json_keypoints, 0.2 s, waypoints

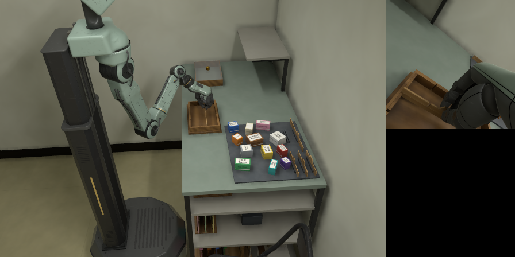R 458 324 72, 6 -5 -100, 99 -10 7, 0, tips 19 47 148, 31 63 150, 8 66 150, -14 52 68. Base. Camera 359 -1313 1178, 1 79 -61, 100 -5 -5
{"arm": {"points": [450.5, 330.7, 191.9, 447.8, 325.5, 71.6, 467.7, 323.4, 72.9], "thumb": [19.3, 47.3, 148.5], "index": [30.6, 63.1, 150.2], "middle": [7.9, 65.6, 150.0], "ring": [-14.1, 51.8, 67.5]}, "base": [0.0, 0.0, 0.000]}

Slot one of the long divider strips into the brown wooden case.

{"arm": {"points": [449.1, 330.4, 180.8, 447.5, 325.5, 60.5, 467.3, 323.5, 62.0], "thumb": [22.7, 62.2, 143.5], "index": [29.1, 54.5, 147.3], "middle": [7.2, 58.6, 146.9], "ring": [-14.1, 51.9, 67.6]}}
